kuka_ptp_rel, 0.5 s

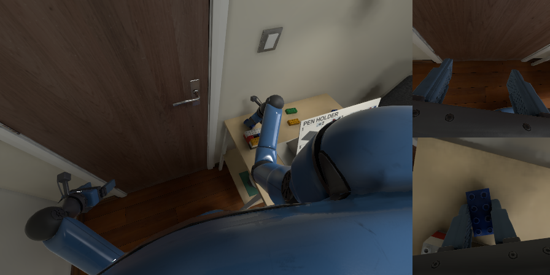R joints 37 20 90 17 -99 125, 525 -474 35, 32 12 -94, 37 -93 1, 30. L joints 31 -14 142 27 -97 146, 411 294 136, 62 -16 -77, -24 -97 0, 80. Torso joints 596. Base. Camera 95 -26 748, 50 -20 -84, -37 -93 0

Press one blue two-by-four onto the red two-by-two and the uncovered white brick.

R: PTP_REL {A1 -0.93, A2 -7.98, A3 23.20, A4 -2.67, A5 -7.50, A6 14.56}
R: GRIP(0.0)
L: PTP_REL {A1 -0.05, A2 0.01, A3 0.01, A4 -0.04, A5 -0.01, A6 0.04}
